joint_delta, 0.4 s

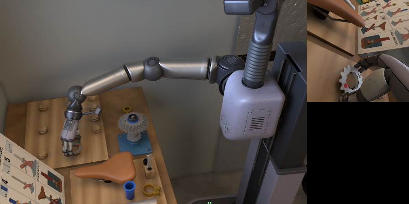R joints 91 18 70 37 -40 -56 -62, 660 -67 40, 1 1 -100, 41 91 2, 59, tips 13 2 104, 20 73 105, 5 73 105, -8 34 52. Torso joints 699. Base. Camera 466 861 1044, -8 -75 -65, -99 12 -1

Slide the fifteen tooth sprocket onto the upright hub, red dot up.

R519507495516500494514485t500504500i500497500m500498500r500501499
